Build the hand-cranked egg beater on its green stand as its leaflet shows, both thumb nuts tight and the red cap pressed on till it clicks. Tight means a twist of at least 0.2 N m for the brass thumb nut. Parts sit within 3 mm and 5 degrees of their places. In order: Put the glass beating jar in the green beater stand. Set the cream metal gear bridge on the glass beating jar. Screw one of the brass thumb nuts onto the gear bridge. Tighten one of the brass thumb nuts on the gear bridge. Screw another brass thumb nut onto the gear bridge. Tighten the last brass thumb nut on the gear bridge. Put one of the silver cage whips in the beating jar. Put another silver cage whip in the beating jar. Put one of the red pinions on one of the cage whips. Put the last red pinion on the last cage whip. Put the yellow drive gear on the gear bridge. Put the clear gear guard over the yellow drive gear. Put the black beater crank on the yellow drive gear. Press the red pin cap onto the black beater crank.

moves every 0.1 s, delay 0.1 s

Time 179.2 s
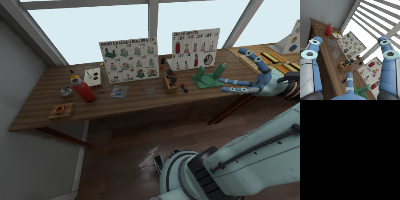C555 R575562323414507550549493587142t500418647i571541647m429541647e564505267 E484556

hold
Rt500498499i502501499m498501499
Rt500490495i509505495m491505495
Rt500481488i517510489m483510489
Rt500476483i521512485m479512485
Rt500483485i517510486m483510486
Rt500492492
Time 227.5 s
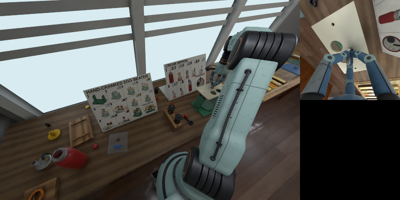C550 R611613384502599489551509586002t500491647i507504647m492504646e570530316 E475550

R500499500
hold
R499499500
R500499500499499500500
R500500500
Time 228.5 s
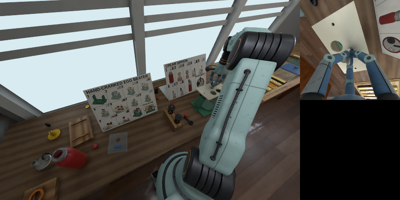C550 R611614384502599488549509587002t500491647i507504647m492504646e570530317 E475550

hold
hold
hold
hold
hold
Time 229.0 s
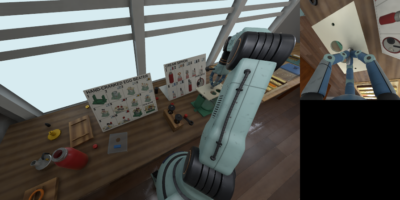C550 R611614384502599488548509587002t500491647i507504647m492504646e570530317 E475550

hold
hold
hold
hold
R499499499500500501500
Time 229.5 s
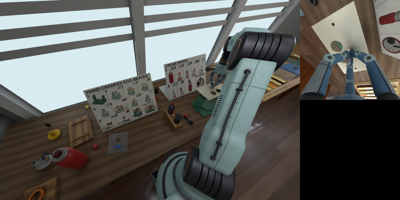C550 R611614384502599488548509587002t500491647i507504647m492504646e570530317 E475550

R499500499
R500502499m522489484
R500503500
R500504500
R500504500
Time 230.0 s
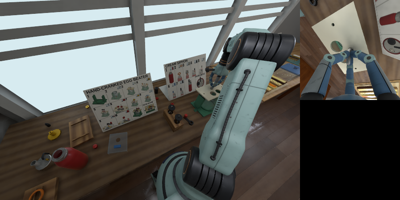C550 R611615384501599488548510587002t500491647i507504647m492504646e570531317 E475550

R500504500
R500504500
R500505499
R500505499
R500504500
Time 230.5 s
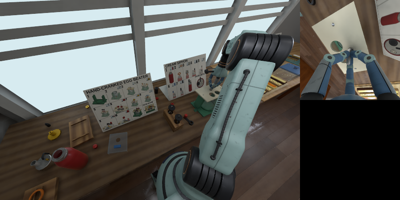C550 R611619383501599488548510587002t500491647i507504647m492504646e570531317 E475550

R500504500
R499504500
R499504500
R500504500
hold
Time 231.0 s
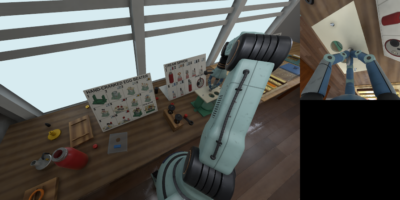C550 R611621384502599488548509587002t500491647i507504647m492504646e571532318 E475550

hold
R500499501
hold
hold
hold
R500499500
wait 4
R500500500t500510495i491492494m511494493
Rt500501500i499500500m501500500
Rt500498500i502501500m498501500
Rt500496500i503502500m497502500
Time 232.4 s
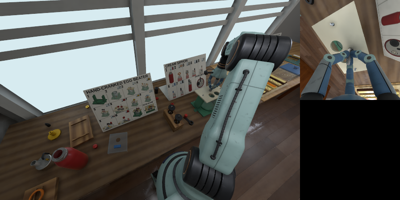C550 R611620384502599488548510587004t500490647i508505647m491505646e571532318 E475550

Rt500490499i510505499m492505499
Rt500487499i513507499m488507500
Rt500491499i509505499m492505500
Rt500497500i504502500
hold
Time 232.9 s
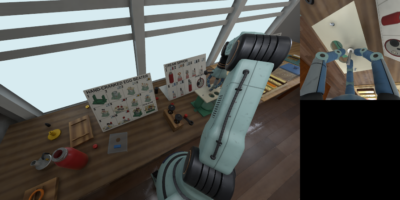C550 R611620384502599488548510587029t500477646i519511646m480511646e571532318 E475550

hold
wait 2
R500490500
R499479499
R496470500504501499500
R490465501510501498500
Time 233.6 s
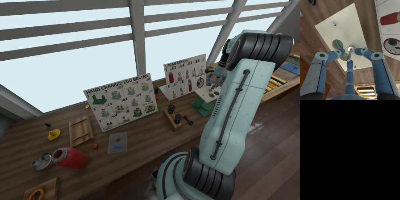C550 R611616384502599488548510587030t500477647i520511646m480512646e570531317 E475550

R476468502521501495500
R461472503531501493500t500496500i503502500m497502500
R448478504535502494500
R440481507535502497500i503502500
R440485508529502500500
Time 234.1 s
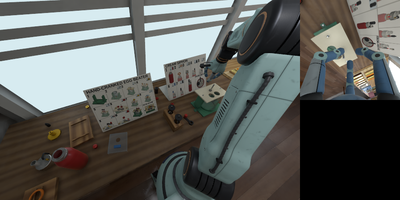C550 R595600387511595530550469581035t500474647i522513646m478513646e554512293 E475550

R441487509524501502500
R439488511518500505500
R439489511513500508500
R437489512510500509500
R437489513507499510500
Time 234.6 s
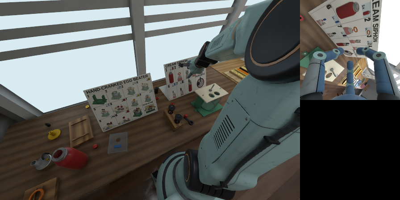C550 R563592392507575565554442561038t500473647i523514646m477514646e543506275 E475550

R436489513504498511500
R437489513503498511500
R441490512502499510500
R447492510501499510500
R460494507501498508500
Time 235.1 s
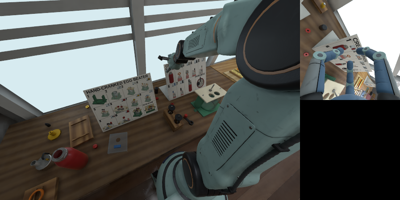C550 R530586399494570571564448557038t500473647i523514646m477514646e540506275 E475550

R474497505501498505500
R487498503
R495500501500500501500
hold
hold
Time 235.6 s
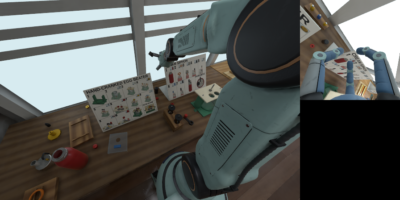C550 R518584401487568572567452557038t500473647i523514646m477514646e538506277 E475550

hold
B500502500
B500505500
B500509500
B500513500
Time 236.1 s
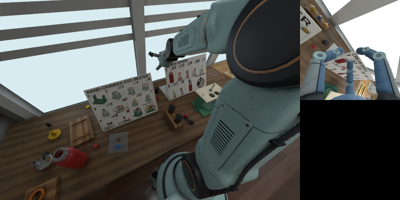C550 R517585401487568572567453557038t500473647i523514646m477514646e539506277 E475550

B500516500
B499519500
B499523501
B500526501
B500528500
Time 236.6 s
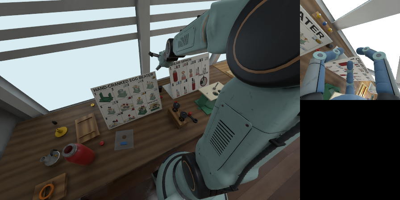C550 R517585401487568572567453557038t500473647i523514646m477514646e539506278 E475550

B500531500
B499533500
B499535501
B499536501
B500537500
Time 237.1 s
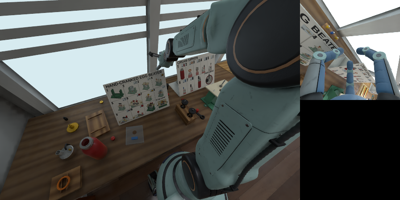C550 R518584401487568572567452557038t500473647i523514646m477514646e540506278 E475550

B500539500
B499539500
B499539501
B499538501
B499538501
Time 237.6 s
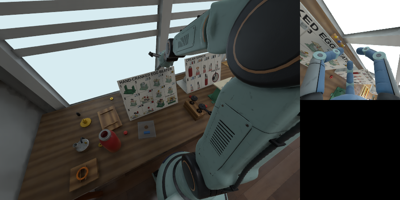C550 R518584401487568572567452557038t500473647i523514646m477514646e540506278 E475550

B500537500
B500537500
B499536500
B499533501
B500530501
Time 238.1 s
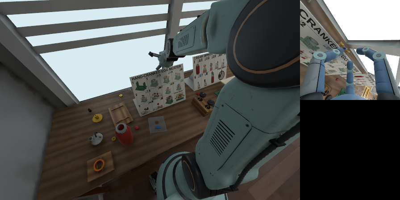C550 R518585401487568572567452557038t500473647i523514646m477514646e539506277 E475550

B500527500
B499525500
B499523500
B500520500
B500516500
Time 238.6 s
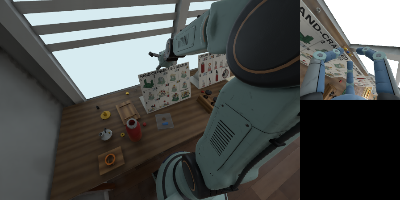C550 R518584401487568572567452557038t500473647i523514646m477514646e540506278 E475550

B500512500
B500508500
B500505500
hold
hold
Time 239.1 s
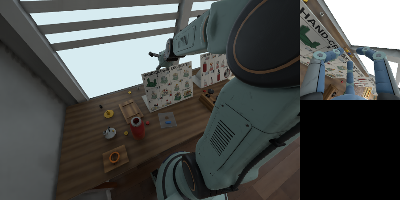C550 R518584401487568572567452557038t500473647i523514646m477514646e539506277 E475550

hold
hold
hold
R488500504498500501500
R476500509495500502500
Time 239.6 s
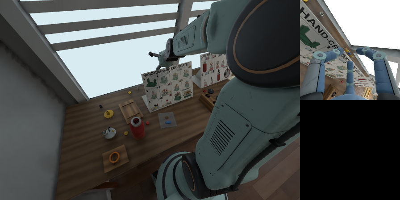C550 R517585401487568572567453557038t500473647i523514646m477514646e539506277 E475550

R461503514492499503500
R451508516490498502500
R446515517490495499500
R444522516490492496500
R446531512490487491500
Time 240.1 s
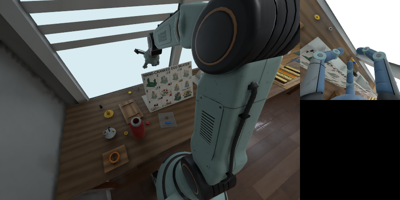C550 R496588407484578561566463565038t500473647i523514646m477514646e532511291 E475550

R451537508491481487500
R455543505492477485500
R459548502492473484500
R464551499492471485500
R468554496491469486500
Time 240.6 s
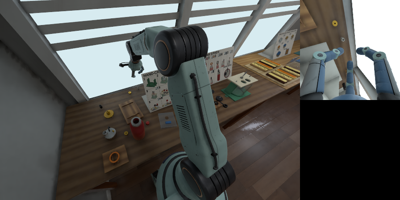C550 R470610411487591541528464589038t500473647i523514646m477514646e516527311 E475550

R471555495490468487500
R473555494488468488500
R477549494487472490500
R481541495487477492500
R487529497490483495500
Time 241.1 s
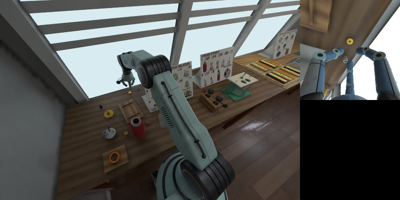C550 R454641406495599512463487592038t500473647i523514646m477514646e502551326 E475550

R492520498493488497500
R496509499
R499503499499499500500
hold
hold
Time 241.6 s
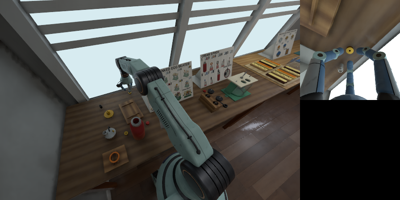C550 R451648405498600503450497586038t500473647i523514646m477514646e497566331 E475550

hold
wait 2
R501507503
R502515505
R502520506
R502518505
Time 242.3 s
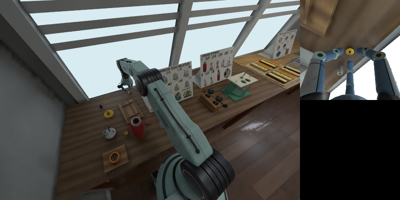C550 R451652407498600503450497586038t500473647i523514646m477514646e497569332 E475550

R501517503
R500513501
R500508500
hold
hold
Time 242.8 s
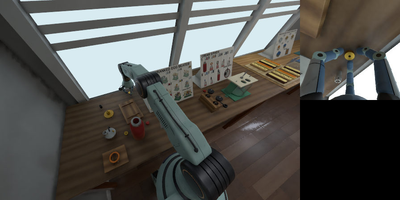C550 R452659408498600503450497586038t500473647i523514646m477514646e496574334 E475550

Rt500506500i495497500m504497500
Ri491495500m509495500
Rt500506500i496498500
Rt500506500i495497500m504498500
R500500500500500499500t500502499i497498499m501499499
Rt500505498i493496497m505497497
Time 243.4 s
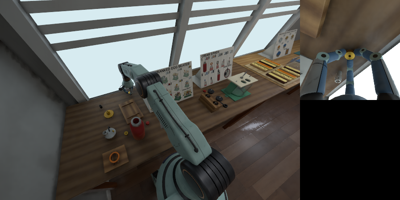C550 R452659408498600503450497586023t500480647i517510647m484510647e496574334 E475550

Rt500507496i491495495m509495495
Rt500508496i490494495m510494495
hold
hold
R500491500t500508497i490494495
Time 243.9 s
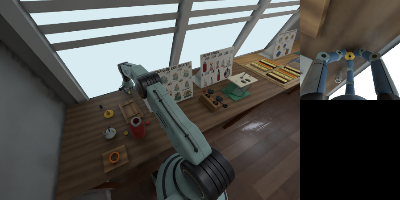C550 R452659408499600503450497586020t500481646i515509646m485509645e496574334 E475550

R501481500
R502475496
R504475493500499500500t500509496m510493495
R509475496500496500500i489493494
R514476502499493499500t500510496i488493494
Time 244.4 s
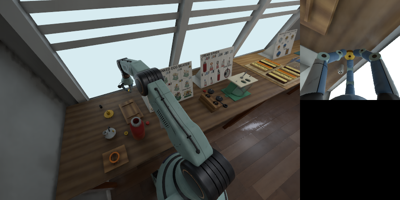C550 R453650406499600503449497586020t500481646i515509646m485509645e497567332 E475550

R521469507498488498500
R527462509497484498500t500510495m511492494
R532456509497481498500t500511495i488492493m512492493
R535454508497480498500
R537453508497480498500
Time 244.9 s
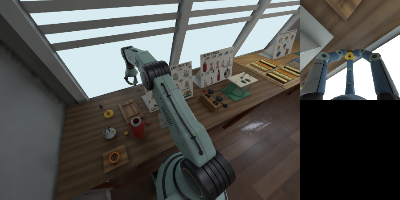C550 R465631409501600500430501571019t500482646i515509646m485509645e504559332 E475550

R538453507497480499500
R541453505497480499500
R542456503498480499500
R543458501499480500500
R545458499499481501500
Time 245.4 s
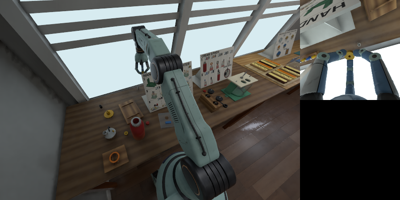C550 R486606412503600497409504540019t500482646i515509646m485509645e514552333 E475550

R547462496500482501500
R548468493500482501500
R546475489500483501500
R541482488500486501500
R531489490500490501500
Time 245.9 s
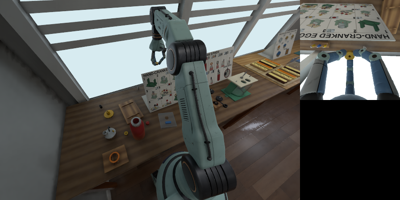C550 R512588410502600498400502507019t500482646i515509646m485509645e528537327 E475550

R520494494500494500500
R510498497
hold
hold
R500500500500500500500
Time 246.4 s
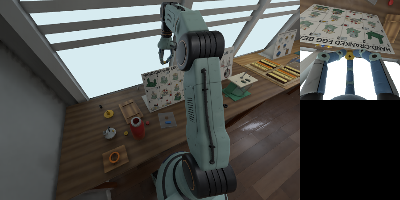C550 R522584407501600498400501496019t500482646i515509646m485509645e533532322 E475550

hold
B500498500
B500494500
B500490500
Ri488491493m511491494 B500486500
B500483500
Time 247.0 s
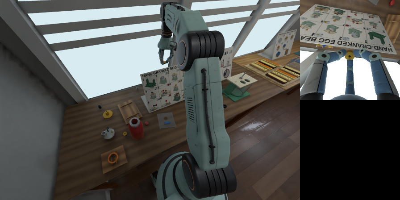C550 R522584407501600498400501496019t500482646i515509646m485509645e532531322 E475550

B500480500
B500476500
B500473500
B500470500
B500467500
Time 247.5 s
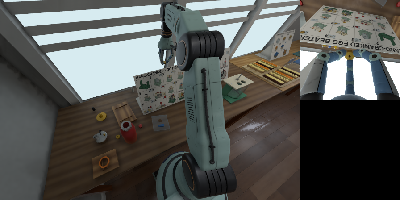C550 R522584407501600498400501496019t500481646i515509646m485508645e533532322 E475550

B500466500
B500465500
B500463500
B500463500
B501461500
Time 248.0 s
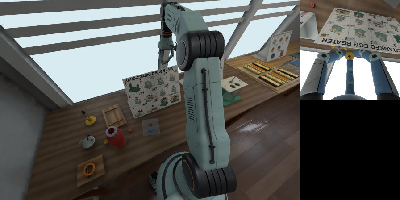C550 R522584407501600498400501496019t500481646i515509646m485508645e531531321 E475550

B501462499
B500462499
B500463500
B500464500
B500466500
